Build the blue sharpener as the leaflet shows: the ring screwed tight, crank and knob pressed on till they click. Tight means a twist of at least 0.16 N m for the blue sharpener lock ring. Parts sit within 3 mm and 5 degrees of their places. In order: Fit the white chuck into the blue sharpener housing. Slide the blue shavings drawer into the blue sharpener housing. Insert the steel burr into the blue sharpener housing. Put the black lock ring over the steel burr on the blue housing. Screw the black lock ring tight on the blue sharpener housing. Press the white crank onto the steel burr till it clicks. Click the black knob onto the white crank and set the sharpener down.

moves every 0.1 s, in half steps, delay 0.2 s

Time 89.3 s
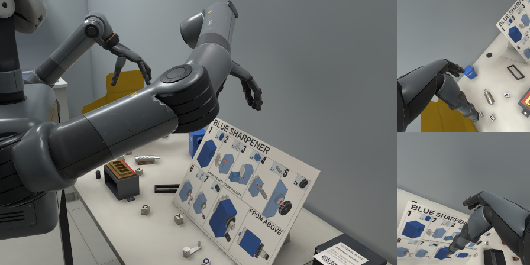C522 R526575492500600501596500526096t517487622i529606624m506607625r482607621e497544397 L444584575500600500404500472096t517513622i529394623m506393625r482393621e358596549

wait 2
Lr501511501
Lr504542495
Lr505564468
Lr504554450
Lr501527455
hold
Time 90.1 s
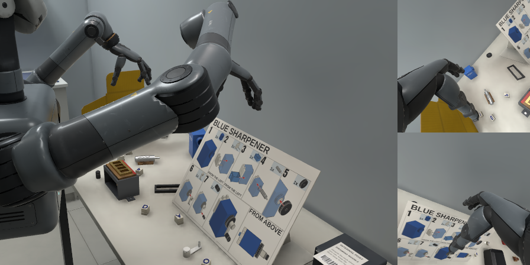C522 R526575492500600501596500526096t517487622i529606624m506607625r482607621e497544397 L444584575500600500404500472096t517513622i529394623m506393625r487447606e358596549

Lr500501492
Lr500500495
Lr500499496
Rr501490501
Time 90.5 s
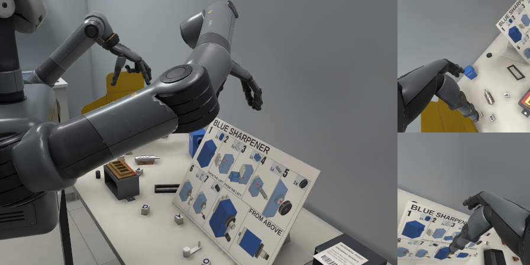C522 R526575492500600501596500526096t517487622i529606624m506607625r482607621e497544397 L444584575500600500404500472096t517513622i529394623m506393625r487461570e358596549

Rr504458495
Rr505436468
Rr504446448
Rr501474452
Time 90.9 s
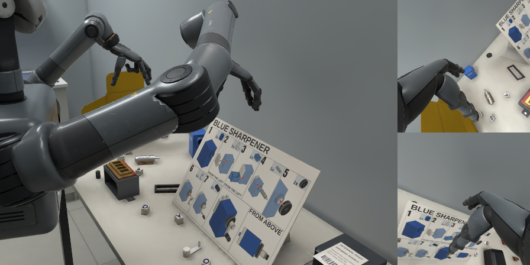C522 R526575492500600501596500526096t517487622i529606624m506607625r484581621e497544397 L444584575500600500404500472096t517513622i529394623m506393625r487460567e358596549

hold
Rr500500492
Rr500500497
R500496500 L500496500
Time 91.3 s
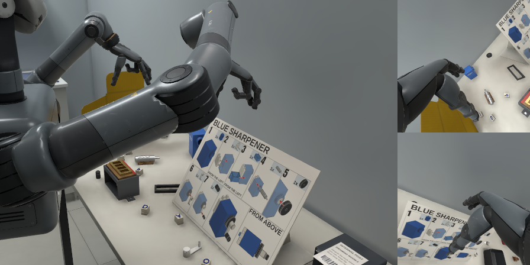C522 R526575492500600501596500526096t517487622i529606624m506607625r487540569e497544397 L444584575500600500404500472096t517513622i529394623m506393625r487460567e358596549

R500488500e500488500 L500488500e500488500
R500476500e500474500 L500476500e499474498
R499464498e502462499 L499464498e499464498
R499454498e500456500 L499454498e500456500
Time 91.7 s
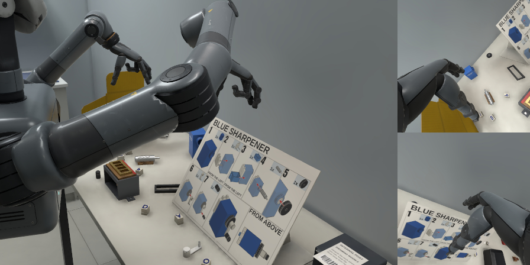C522 R526573492500600501596500527096t517487622i529606624m506607625r487540567e497541397 L444582575500600500404500472096t517513622i529394623m506393625r487460567e358593549

R499446498e498452501 L499446498e502450503
R500448500e498454501 L500448500e502452503
R500452500e498456501 L500452500e504456502
R500460500e500460500 L500460500e500460500
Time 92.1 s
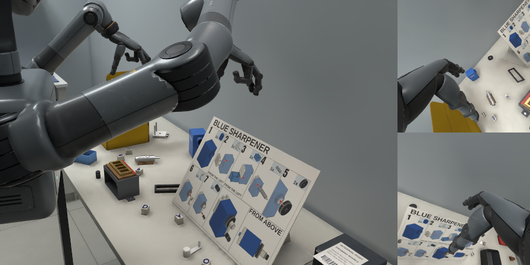C522 R526562492500600501596500527096t517487622i529606624m506607625r487540567e497531397 L444571575500600500404500472096t517513622i529394623m506393625r487460567e359583549

R500462500e500462500 L500462500e500462500
R500464500e500462500 L500464500e500462500
R499462498e500462500 L500462500e500462500
R499462498e502462499 L500462500e499462498
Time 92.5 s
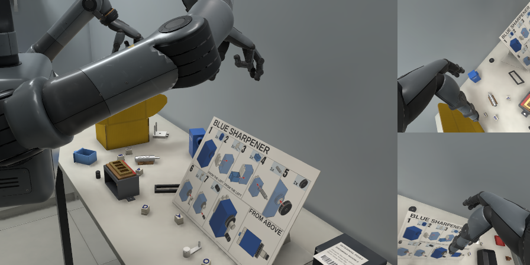C522 R526553492500600501596500527096t517487622i529606624m506607625r487540567e497522397 L444562575500600500404500472096t517513622i529394623m506393625r487460567e359574549

R500460500e500460500 L499458498e500460500
R500460500e500460500 L499460498e500460500
R500460500e500460500 L500462500e500462500
R500460500e500460500 L500460500e500460500
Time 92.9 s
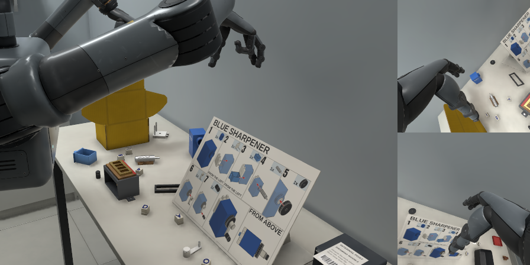C522 R526544492500600501596500526096t517487622i529606624m506607625r487540567e497513397 L444553575500600500404500472096t517513622i529394623m506393625r487460567e359566549

R500462500e500460500 L500460500e500460500
R499464498e502462499 L500464500e499462498
R499470498e503464498 L500470500e495466496
R502480499e502474499 L499480498e495476496
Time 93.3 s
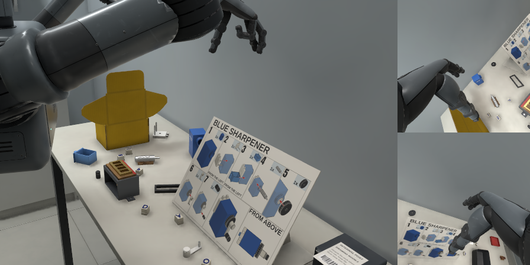C522 R526536492500600501596500527096t517487622i529606624m506607625r487540567e497504397 L444544575500600500404500472096t517513622i529394623m506393625r487460567e359557549

hold
hold
hold
hold
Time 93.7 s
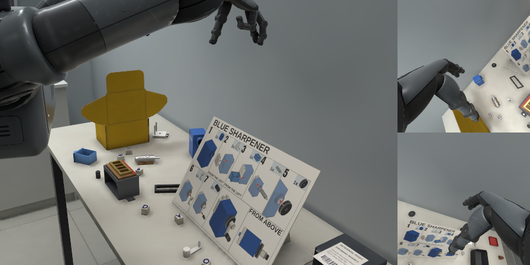C522 R526533492500600501596500526096t517487622i529606624m506607625r487540567e497501397 L444541575500600500404500472096t517513622i529394623m506393625r487460567e358554548

hold
hold
B500500495
B500500487
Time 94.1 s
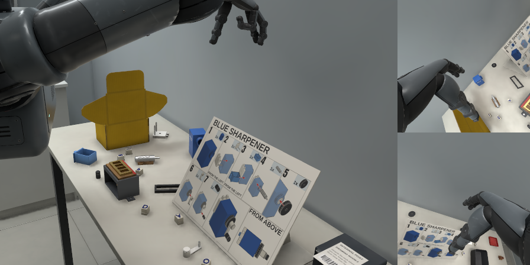C522 R526532492500600501596500526096t517487622i529606624m506607625r487540567e497501397 L444541575500600500404500472096t517513622i529394623m506393625r487460567e358554549

B500500477
R502500496 L503500498 B500500468
L505498497 B500500460
B500500453
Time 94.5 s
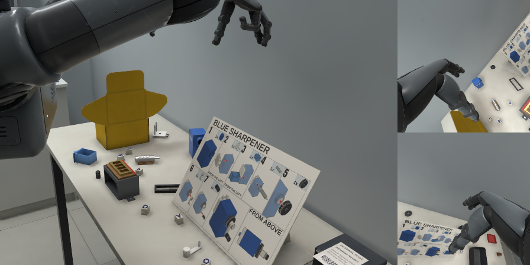C522 R529532484500600500598500521096t517487622i529606624m506607625r487540567e495501391 L452541572500600500403500478096t517513622i529394623m506393625r487460567e365554550

L502498496 B500500447
B500500441
R499500498 B500500435
R500500497 B500500430
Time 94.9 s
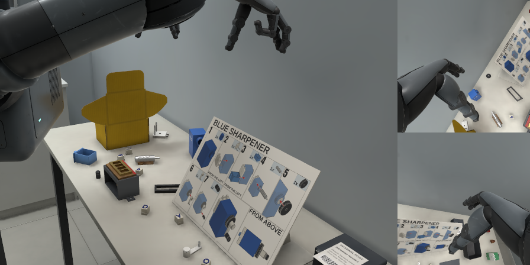C522 R536532462500600500600500505096t517487622i529606624m506607625r487540567e487501376 L475541560500600500400500494096t517513622i529394623m506393625r487460567e385554554

B500500425
B500500422
B500500420
R498498499 B500500418
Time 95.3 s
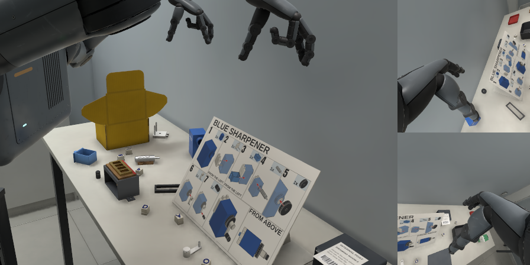C522 R540533429500600500598500483096t517487622i529606624m506607625r487540567e473501356 L501541539500600500401500516096t517513622i529394623m506393625r487460567e413554553

L498500499 B500500417
B500500418
B500500419
B500500422
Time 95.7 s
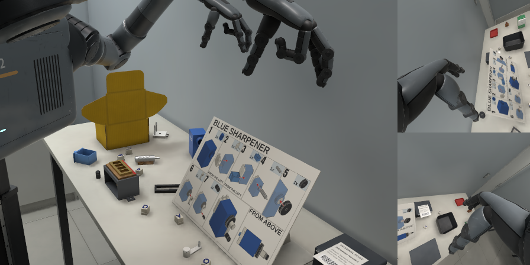C522 R535532394500600500591500459096t517487622i529606624m506607625r487540567e452501339 L525541510500600500408500540096t517513622i529394623m506393625r487460567e442554545

B500500425
B500500430
B500500435
B500500440
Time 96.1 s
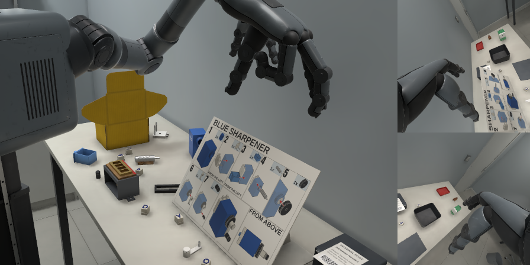C522 R523532363500600501579500439096t517487622i529606624m506607625r487540567e430501329 L539541478500600500420500560096t517513622i529394623m506393625r487460567e467554531

B500500446
B500500454
R500500502 L500498502 B500500462
L500500504 B500500470
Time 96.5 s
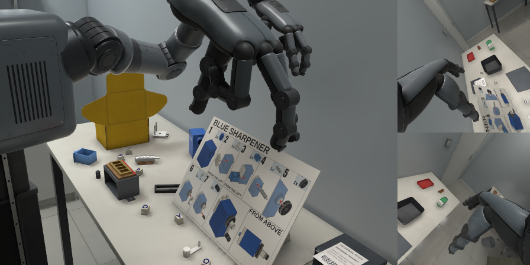C522 R509532342501600500568500427096t517487622i529606624m506607625r487540567e412501324 L545541453500600500431500572096t517513622i529394623m506393625r487460567e483554517

L500500504 B500500478
R500498504 B500500487
R502498504 L500500504 B499500495
B494500499
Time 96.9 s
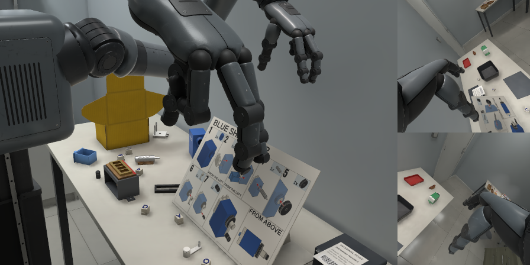C522 R503532334501600500563500422096t517487622i529606624m506607625r487540567e404501323 L546541442500600500436500577096t517513622i529394623m506393625r487460567e489554511

R500500502 B485500500
B474500500
B463500500
B454500500
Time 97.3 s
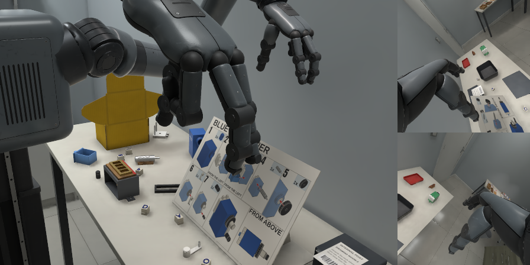C522 R500533338500600501562501422096t517487622i529606623m506607625r487540567e401501328 L544542446500600500436500577096t517513622i529394623m506393625r487460567e485554515

B447500500
B441500500
B437500500
B435500499
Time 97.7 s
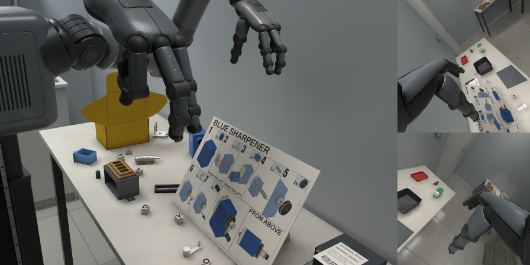C522 R485532357500600500562500422096t517487622i529606623m506607625r487540567e386501346 L528541465500600500436500577096t517513622i529394623m506393625r487460567e470554533

B435500499
B436500499
B440500499
B444500499
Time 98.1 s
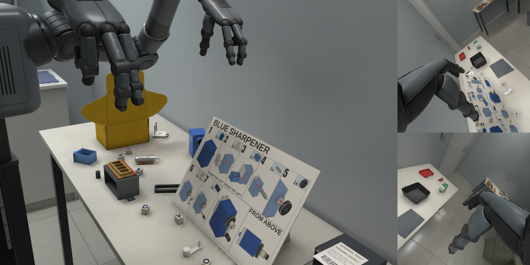C522 R466532379501600500562500422096t517487622i529606623m506607625r487540567e368501368 L510541487500600500436500577096t517513622i529394623m506393625r487460567e453554555

B451500499
B460500500
B470500500
B480500500
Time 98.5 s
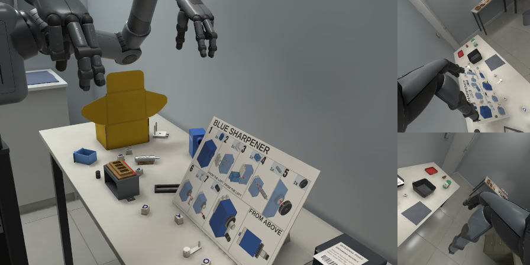C522 R452532396501600500562499422096t517487622i529606623m506607625r487540567e354501385 L496541504501600499437501577096t517513622i529394623m506393625r487460567e439554572

B491500500
B499500504
B501500514
B500500526
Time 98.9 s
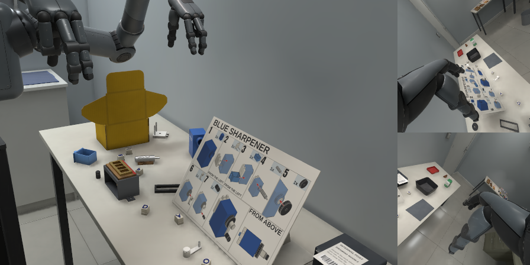C522 R449532400501600500562500422096t517487622i529606623m506607625r487540567e351501389 L493541508501600500436501577096t517513622i529394623m506393625r487460567e436554576

B500500539
R497496512 L495498511 B500500548
L497498510 B500500557
R502500504 B500500563
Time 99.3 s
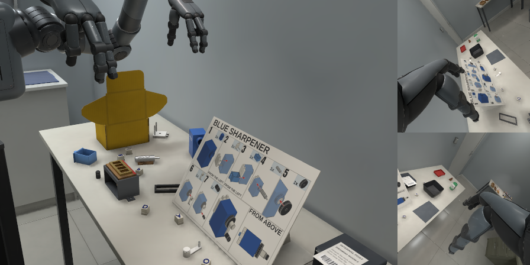C522 R459532412501600501570500429096t517487622i529606623m506607625r487540567e362501391 L491541524500600500429500570096t517513622i529394623m506393625r487460567e427554586

B500500569
L500500498 B500500573
B500500577
B500500579
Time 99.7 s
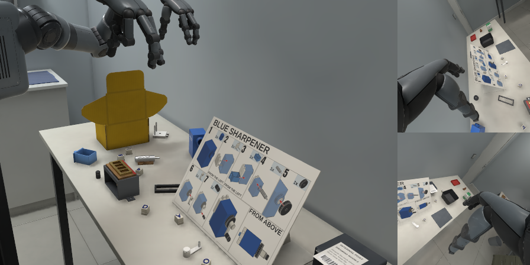C522 R474533438500600501583500444096t517487622i529606623m506607625r487540567e383501398 L483541554500600500416500554096t517513622i529394623m506393625r487460567e407554601

B500500578
B500500575
B500500571
B500500566
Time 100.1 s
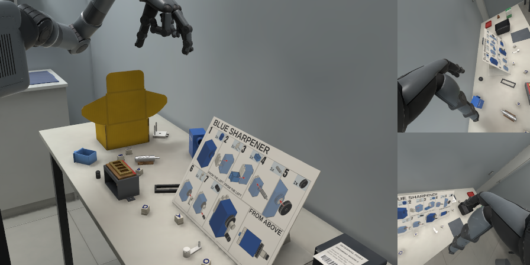C522 R484532471500600500594500466096t517487622i529606623m506607625r487540567e405501410 L465541586500600500406500533096t517513622i529394623m506393625r487460567e380554613

B500500558
B500500549
B500500540
R501500496 L502500497 B500500529
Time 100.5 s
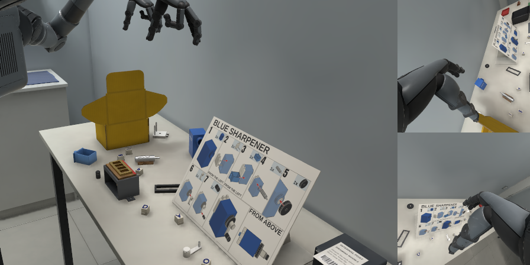C522 R486532497500600500599500483096t517487622i529606623m506607625r487540567e420501423 L447541607500600500401500515096t517513622i529394623m506393625r487460567e359554619

B500500518
R500500493 L502498494
hold
hold
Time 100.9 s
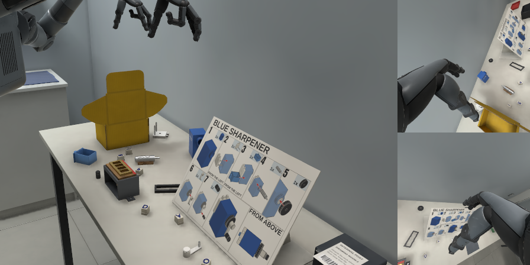C522 R486532506500600500599500489096t517487622i529606623m506607625r487540567e424501428 L440541613500600500400500509096t517513622i529394623m506393625r487460567e351554619

hold
hold
hold
L506506512497500498500t500495501i500504501m500505500
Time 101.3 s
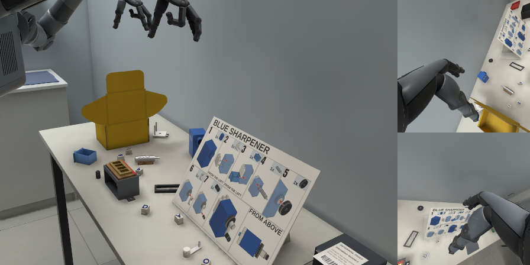C522 R486532505500600501599500489096t517487622i529606623m506607625r487540567e424501427 L440541612500600500400500509096t517513622i529394623m506393625r487460567e351554619

L515514527495500496500
L527526546491500495500t500494502i500504501m500505500
L536540564488500493500t500494502i500504501
L543556579485498491500t500480504i499511502m500509501r500500498
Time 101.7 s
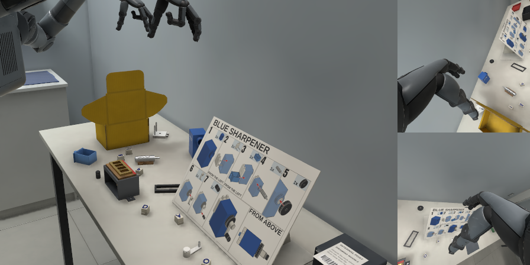C522 R486532505500600501599500489096t517487622i529606623m506607625r487540567e424501427 L444544617503600496400503509094t517509623i529398625m506398625r487460567e352556619

L545570586485496491500t500499500i500502500m500502500r500500499
L543580579489496491500t500486502i500508501m500509500r500500498
L539586571491498493500t500510498i501495499m500497500r500500501
L535594565492498494500m500497500e515514497
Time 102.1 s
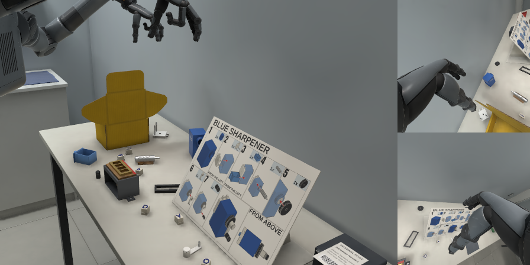C522 R486532505500600501599500489096t517487622i529606623m506607625r487540567e424501427 L453559635509599485401510507078t517499625i528404626m506403625r487460566e354560618

L532598560495496496500
L528604552496496499500
L524610544
L520614536500498500500
